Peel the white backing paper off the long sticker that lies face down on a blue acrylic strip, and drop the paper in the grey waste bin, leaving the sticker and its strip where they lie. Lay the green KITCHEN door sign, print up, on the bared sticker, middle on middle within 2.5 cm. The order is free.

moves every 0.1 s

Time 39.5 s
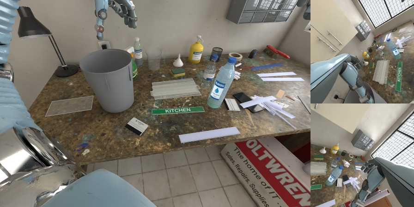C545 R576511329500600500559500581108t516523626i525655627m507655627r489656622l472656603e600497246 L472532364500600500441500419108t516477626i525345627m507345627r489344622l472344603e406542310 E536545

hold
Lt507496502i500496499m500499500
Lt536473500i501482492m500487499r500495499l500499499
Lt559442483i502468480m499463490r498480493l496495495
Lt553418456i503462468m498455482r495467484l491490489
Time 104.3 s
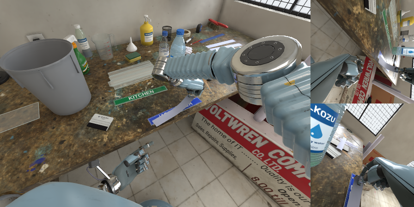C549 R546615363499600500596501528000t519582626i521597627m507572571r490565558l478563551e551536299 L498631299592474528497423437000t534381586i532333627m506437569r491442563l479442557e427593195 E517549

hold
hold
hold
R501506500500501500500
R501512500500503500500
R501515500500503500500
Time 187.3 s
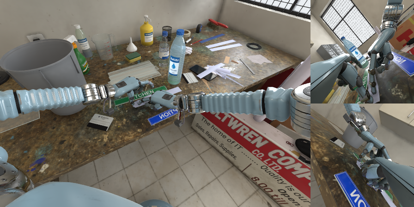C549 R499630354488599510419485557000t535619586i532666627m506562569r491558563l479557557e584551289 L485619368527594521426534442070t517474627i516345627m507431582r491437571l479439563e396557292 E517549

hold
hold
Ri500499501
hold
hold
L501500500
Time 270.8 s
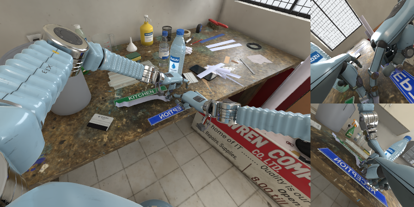C549 R534628354492599513447485583000t535619586i531666626m506562569r491558563l479557557e606555270 L531626381507600504415508449073t516477626i516345627m507431582r491437571l479439563e446540326 E517549

Ri501501501 Lt500501500
hold
hold
Ri500499501
hold
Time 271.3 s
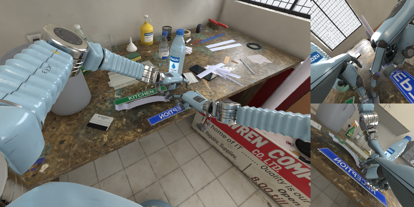C549 R534628354492599513447485583000t535619586i532668627m506562569r491558563l479557557e606555270 L531626381507600504415508449074t516478626i516345627m507431582r491437571l479439563e446540326 E517549

Lt500499500
Ri500498501
R499500499
R498500499
Ri500499500
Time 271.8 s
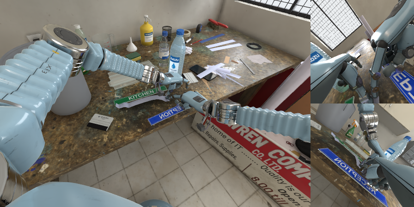C549 R534628354492599513447485583000t535619586i532667627m506562569r491558563l479557557e606555270 L531626381507600504415508449073t516477626i516345627m507431582r491437571l479439563e446540326 E517549

hold
hold
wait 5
R499500500
R498500500
hold
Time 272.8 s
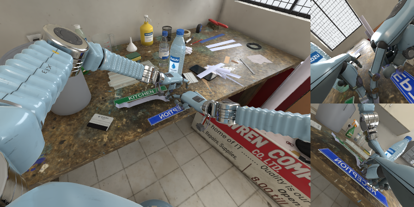C549 R533628354492599513447485583000t535619586i532667627m506562569r491558563l479557557e605556270 L531626381507600504415508449073t516477626i516345627m507431582r491437571l479439563e446540326 E517549

hold
Ri500499501
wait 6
Ri499500500
hold
Ri500501500
Ri501500500
Lt501500500
hold
hold
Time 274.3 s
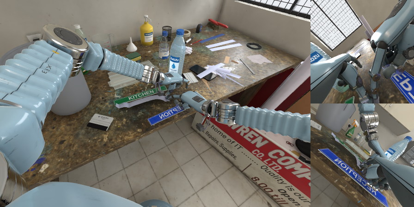C549 R533628354492599513447485583000t535619586i532666627m506562569r491558563l479557557e605555270 L531626381507600504415508449072t516477626i516345627m507431582r491437571l479439563e446540326 E517549

hold
hold
Ri500501500
hold
hold
Ri501500499
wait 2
Ri500501499
hold
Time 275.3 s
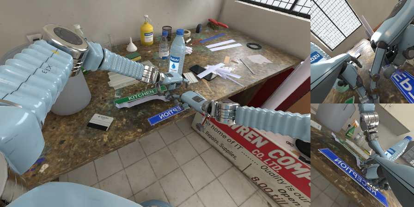C549 R533628354492599513447485583000t535619586i532667627m506562569r491558563l479557557e605555270 L531626381507600504414508449072t517477626i516345627m507431582r491437571l479439563e446540326 E517549

Lt499500500
hold
Ri500500501
hold
Ri500499501
hold
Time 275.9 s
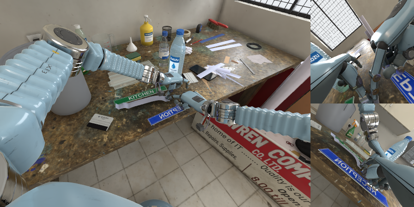C549 R533628354492599513447485583000t535619586i532667627m506562569r491558563l479557557e605555270 L531626381508600504415508449073t516477626i516345627m507431582r491437571l479439563e446540326 E517549

hold
Lt500500501
Lt501500501
hold
hold
Lt500504498
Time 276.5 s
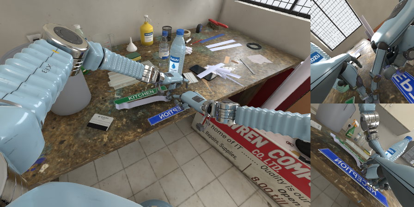C549 R533628354492599513447485583000t535619586i532667627m506562569r491558563l479557557e605555270 L531625381507600504415508449070t517475628i516345627m507431582r491437571l479439563e446540326 E517549

Lt500504498
Lt500504498
hold
hold
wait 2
Lt499504498
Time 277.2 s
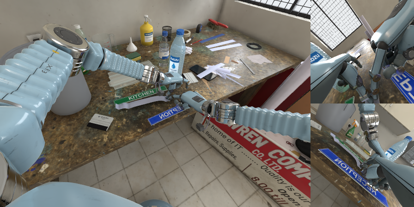C549 R533628354492599513447485583000t535619586i532667627m506562569r491558563l479557557e605555270 L531626381507600504415508449071t517476627i516345627m507431582r491437571l479439563e446540326 E517549

hold
Lt499505498
hold
Lt499507497
Lt499507497
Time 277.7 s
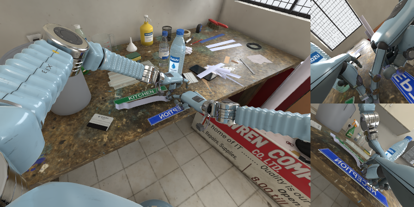C549 R533628354492599513447485583000t535619586i532667627m506562569r491558563l479557557e605555270 L531626381507600504415508449072t516476627i516345627m507431582r491437571l479439563e446540326 E517549

Lt499508496
Lt499506497
Lt500505498
Lt500504499
hold
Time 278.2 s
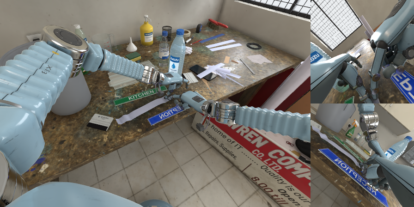C549 R533628354492599513447485583000t535619586i532667627m506562569r491558563l479557557e605555270 L531626381508600504415509449081t515486623i516345627m507431582r491437571l479439563e445541326 E517549

Lt500495502
Lt501492503
Lt501492503
hold
Lt500499500
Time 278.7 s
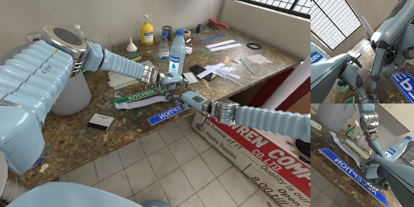C549 R533628354492599513447485583000t535619586i532667627m506562569r491558563l479557557e605555270 L531626381508600504415509449072t516477626i516345627m507431582r491437571l479439563e446541326 E517549

hold
hold
Lt500501500
hold
hold
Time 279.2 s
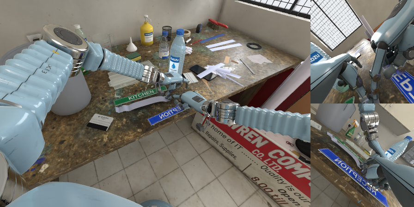C549 R533628354492599513447485583000t535619586i532667627m506562569r491558563l479557557e605555270 L531626381508600504415508449073t516478626i516345627m507431582r491437571l479439563e446540326 E517549

hold
R500499499 Lt501500500
R501497496
R503495494501499500500
R506497497503494498500
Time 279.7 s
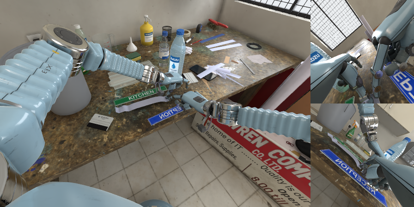C549 R534627353492599514445484582000t535619586i532667627m506562569r491558563l479557557e607555269 L531626381507600504415508449073t517478626i516345627m507431582r491437571l479439563e446540326 E517549

R506499501505489496500
R506500504505488496500 Lt500499500
R506500505505488496500
R506499505506487496500
R505499505506487496500
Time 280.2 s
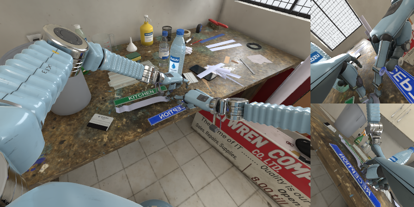C549 R537627355496597523426481565000t535619586i532667627m506562569r491558563l479557557e606551271 L531626381507600504415508449072t517476626i516345627m507431582r491437571l479439563e446540326 E517549

R505499506506487495500
R504499506505487495500
R504499506505487496500 Lt499501500
R504499506506487496500
R503499506506488495500
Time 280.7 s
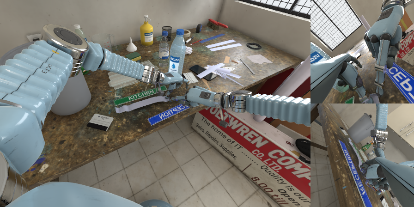C549 R540626359497594533411482542000t535619586i532667627m506562569r491558563l479557557e603549275 L531626381507600504415508449073t516477626i516345627m507431582r491437571l479439563e446540326 E517549

R502498506506488495500
R502498506506488496500
R501499506506488496500
R501498507507488495500
R500498507507488495500 Lt500500499
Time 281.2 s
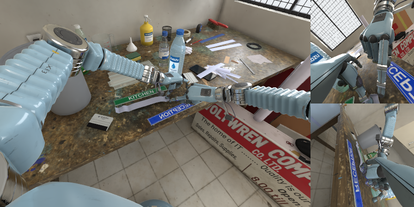C549 R540625363496590544403487518000t535619586i532667627m506562569r491558563l479557557e599550279 L531626381507600504415508449073t516478626i516345627m507431582r491437571l479439563e446540326 E517549

R500498507507488495500 Lt501500499
R500498507507488495500 Lt501500500
R499498507507489495500
R499498506507489495500 Lt500504499
R499498506507488496500
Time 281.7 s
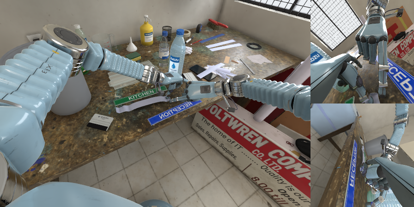C549 R540624367493584554400495495000t535619586i532667627m506562569r491558563l479557557e592551284 L531626381507600504415508449071t517476627i516345627m507431582r491437571l479439563e446540326 E517549

R498498506507488496500 Lt500503499
R498498506507488495500
R498497506507489495500
R498498503504494497500 Lt499505498
R499499501
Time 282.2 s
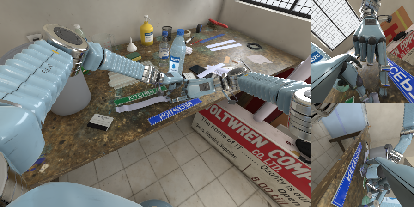C549 R539622370488578561403503477000t535619586i532667627m506562569r491558563l479557557e584553288 L531626381507600504415508449071t517475627i516345627m507431582r491437571l479439563e446540326 E517549

R500499500500500500500 Lt499506498
hold
R500500500
Lt500504498
hold
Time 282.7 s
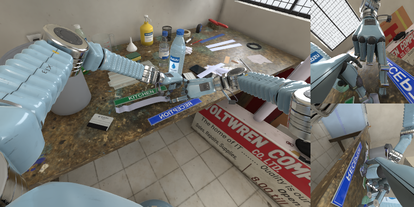C549 R539622370488578561403503477000t535619586i532667627m506562569r491558563l479557557e584553288 L531626381507600504415508449072t516476626i516345627m507431582r491437571l479439563e446540326 E517549

hold
Lt499506498
Lt499507498
hold
hold
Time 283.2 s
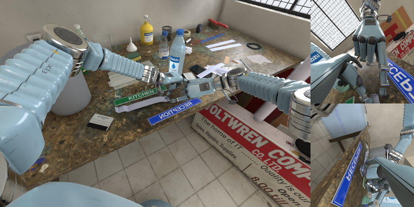C549 R539622370488578561403503477000t535619586i532667627m506562569r491558563l479557557e584553288 L531626381507600504415508449073t516477627i516345627m507431582r491437571l479439563e446540326 E517549

hold
Lt499506498
hold
Lt500505498
hold
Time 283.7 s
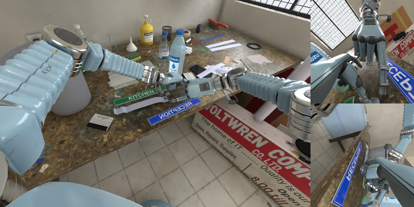C549 R539622370488578561403503477000t535619586i532667627m506562569r491558563l479557557e584553288 L531626381508600504415508449079t515484624i516345627m507431582r491437571l479439563e446541326 E517549

hold
Lt500499500
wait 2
Lt500501500
hold
Lt500502499
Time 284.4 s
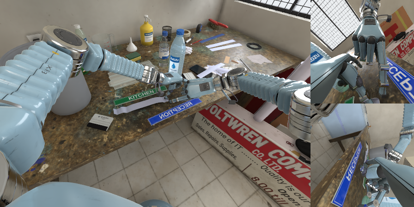C549 R539622370488578561403503477000t535619586i532667627m506562569r491558563l479557557e584553288 L531626381508600504415509449080t516484624i516345627m507431582r491437571l479439563e445541326 E517549

hold
hold
Lt500495502
Lt500493503
hold
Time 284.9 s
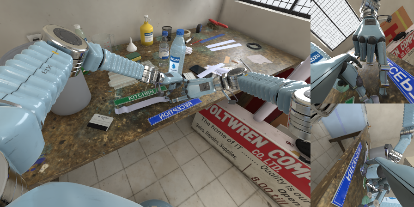C549 R539622370488578561403503477000t535619586i532667627m506562569r491558563l479557557e584553288 L531626381508600504415509449075t516479626i516345627m507431582r491437571l479439563e446541326 E517549

Lt500498500
Lt501497500
hold
hold
hold
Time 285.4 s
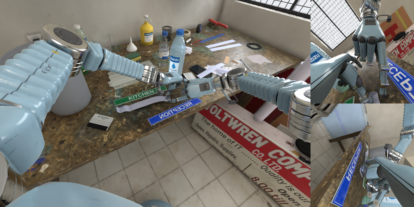C549 R539622370488578561403503477000t535619586i532667627m506562569r491558563l479557557e584553288 L531626381508600504415508449070t517475626i516345627m507431582r491437571l479439563e446540326 E517549

Lt500502500
Lt500503500
hold
hold
hold
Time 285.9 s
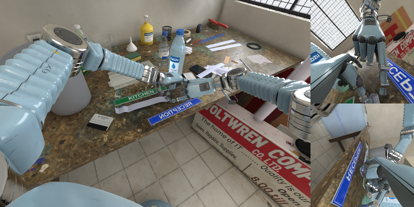C549 R539622370488578561403503477000t535619586i532667627m506562569r491558563l479557557e584553288 L531626381508600504415508449073t516478626i516345627m507431582r491437571l479439563e446540326 E517549

hold
hold
hold
hold
hold
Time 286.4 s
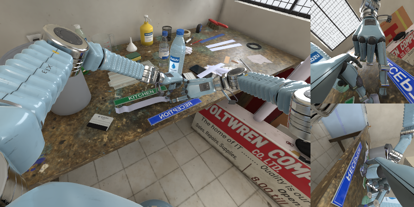C549 R539622370488578561403503477000t535619586i532667627m506562569r491558563l479557557e584553288 L531626381508600504415508449073t516478626i516345627m507431582r491437571l479439563e446540326 E517549

hold
hold
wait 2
R498503504
R497505507
R497504507 Lt500499499
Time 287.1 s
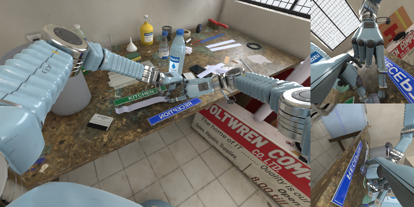C549 R538624372488578561403503477000t535619586i532667627m506562569r491558563l479557557e580555289 L531626381508600504415508449073t516478626i516345627m507431582r491437571l479439563e446540326 E517549

R498502505
R499501503
hold
R500500500 Lt499504499
hold
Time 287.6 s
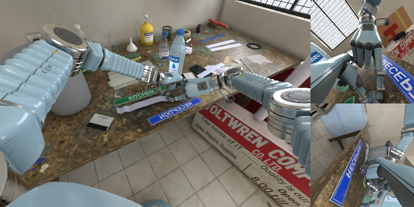C549 R538624373488578561403503477000t535619586i532667627m506562569r491558563l479557557e576557291 L531626381507600504415508449069t517474626i516345627m507431582r491437571l479439563e446540326 E517549

Lt499505499
Lt499506499
Lt499507498
R499500501 Lt500506498
R499500502 Lt500505498
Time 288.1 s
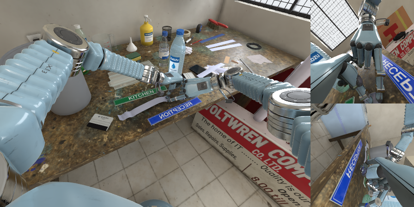C549 R538624373488578561403503477000t535619586i532667627m506562569r491558563l479557557e576557291 L531626381507600504415508449071t516476627i516345627m507431582r491437571l479439563e446540326 E517549

hold
Lt500507498
Ri499500500
Lt501506498
Lt501503499
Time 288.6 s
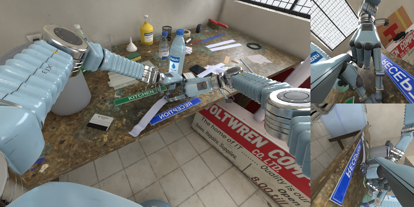C549 R537624374488578561403503477000t535619586i532667627m506562569r491558563l479557557e575557291 L531626381507600504414508449078t516483625i516345627m507431582r491437571l479439563e446541326 E517549

Lt501500499
hold
hold
Lt501500500
R500499500 Lt500502500
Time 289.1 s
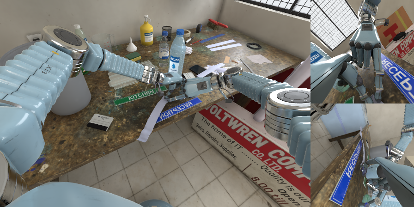C549 R537624374488578561403503477000t535619586i532667627m506562569r491558563l479557557e575557291 L531626381508600504415509449078t516483624i516345627m507431582r491437571l479439563e445541326 E517549

R500498501
Ri500499500 Lt499503499
hold
Ri501500500
Ri500501500 Lt500495502
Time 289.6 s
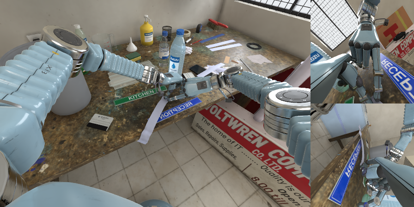C549 R537624374488578561403503477000t535619586i532667627m506562569r491558563l479557557e574557291 L531626381508600504415509449081t515486623i516345627m507431582r491437571l479439563e445541326 E517549

Lt500493503
hold
Lt500497501
Lt501496500
Lt501496500
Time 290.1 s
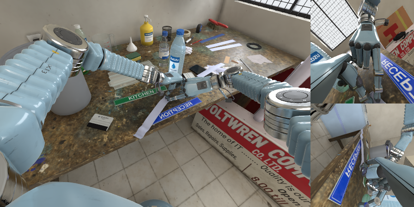C549 R537624374488578561403503477000t535619586i532667627m506562569r491558563l479557557e574557291 L531626381508600504415508449072t516477626i516345627m507431582r491437571l479439563e446540326 E517549

hold
R500499500
R499498501 Lt500502500
hold
R500499500 Lt500503500
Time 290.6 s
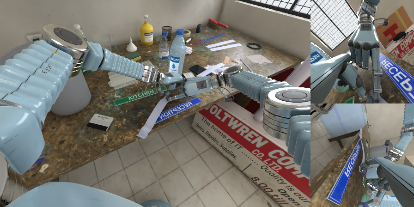C549 R537623374488578561403503477000t535619586i532667627m506562569r491558563l479557557e574557291 L531626381508600504415508449071t516476626i516345627m507431582r491437571l479439563e446540326 E517549

hold
R500499500 Lt500502500
hold
hold
hold
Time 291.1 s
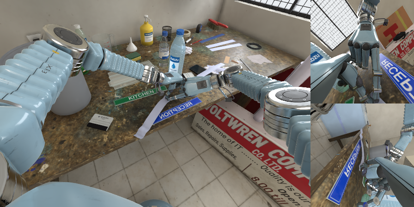C549 R537623374488578561403503477000t535619586i532667627m506562569r491558563l479557557e574557291 L531626381508600504415508449074t516478626i516345627m507431582r491437571l479439563e446540326 E517549

Lt501499500
hold
hold
hold
R500499500 Li501499500
